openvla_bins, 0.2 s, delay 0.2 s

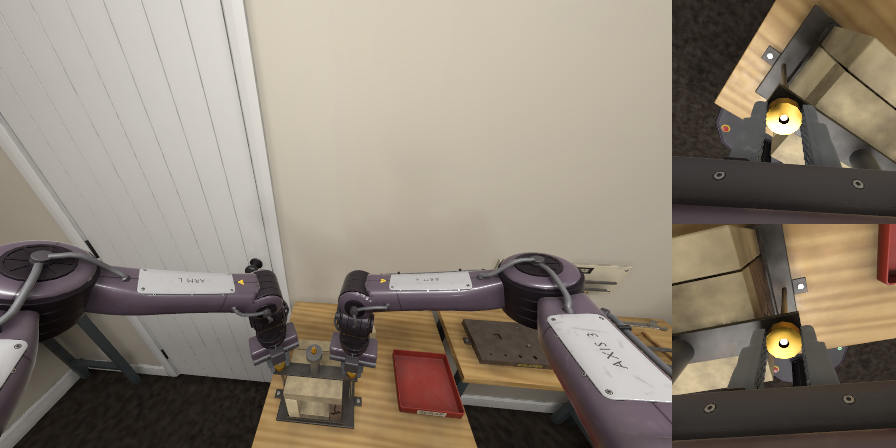R 42 387 593, -1 86 51, 98 10 -16, 28. L -153 378 607, 0 86 51, 90 -22 37, 28. Base. Camera 816, 0 -86 -51

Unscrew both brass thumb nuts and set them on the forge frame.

128 128 128 128 48 82 34 128 128 128 128 49 82 34 128 128 128
